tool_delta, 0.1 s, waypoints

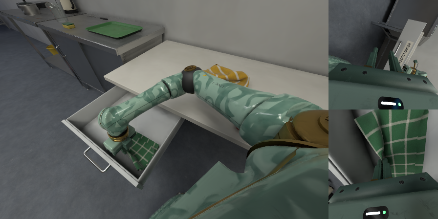R -173 490 174, -7 99 -12, 53 14 83, 3. L -410 492 -81, 11 54 83, 8 -84 54, 32. Base. Head -35 50. Camera 1194, 0 77 64, 100 0 0

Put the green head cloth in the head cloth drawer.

R500501500500500500521 L500500500500501499500 B500500501 E501500
